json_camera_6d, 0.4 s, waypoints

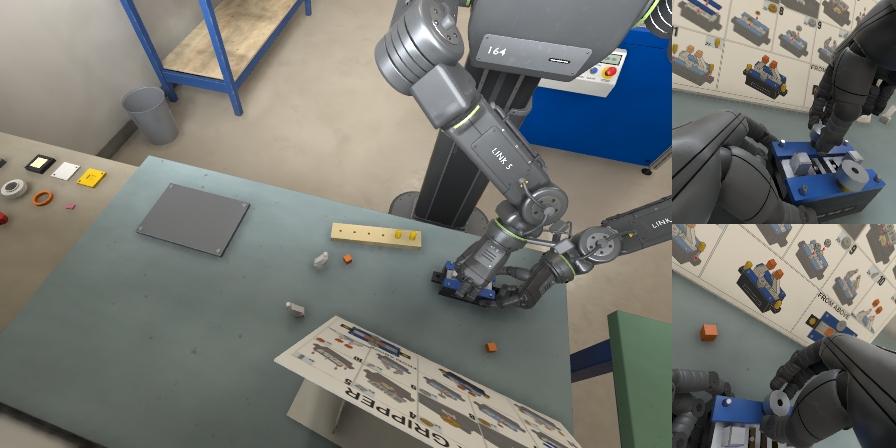R 256 119 652, 1 53 85, -72 59 -37, 22, tips 12 21 105, 20 56 105, 5 56 105, -8 36 47, -18 35 43. L 300 126 686, -80 8 59, 31 -80 51, 35, tips 13 -8 105, 13 -73 105, 5 -37 52, -8 -36 47, -18 -36 43. Base. Camera 677, -1 -54 -84
{"right": {"position": [0.256, 0.119, 0.652], "rotation": [0.698, 0.603, -0.387, -0.716, 0.594, -0.367], "gripper": 0.022, "thumb": [0.012, 0.021, 0.105], "index": [0.020, 0.056, 0.105], "middle": [0.005, 0.056, 0.105], "ring": [-0.008, 0.036, 0.047], "little": [-0.018, 0.035, 0.043]}, "left": {"position": [0.300, 0.126, 0.686], "rotation": [-0.515, -0.593, -0.619, 0.306, -0.802, 0.514], "gripper": 0.035, "thumb": [0.013, -0.008, 0.105], "index": [0.013, -0.073, 0.105], "middle": [0.005, -0.037, 0.052], "ring": [-0.008, -0.036, 0.047], "little": [-0.018, -0.036, 0.043]}, "base": [0.000, 0.000, 0.000]}

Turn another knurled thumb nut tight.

{"right": {"position": [0.257, 0.118, 0.652], "rotation": [0.980, -0.174, 0.102, 0.201, 0.826, -0.526], "gripper": 0.028, "thumb": [0.012, 0.018, 0.105], "index": [0.020, 0.059, 0.105], "middle": [0.005, 0.059, 0.106], "ring": [-0.008, 0.034, 0.053], "little": [-0.018, 0.033, 0.048]}, "left": {"position": [0.300, 0.125, 0.686], "rotation": [-0.515, -0.593, -0.619, 0.306, -0.802, 0.513], "gripper": 0.020, "thumb": [0.013, -0.024, 0.103], "index": [0.014, -0.056, 0.104], "middle": [0.005, -0.037, 0.052], "ring": [-0.008, -0.036, 0.047], "little": [-0.018, -0.035, 0.043]}, "base": [0.000, 0.000, 0.000]}
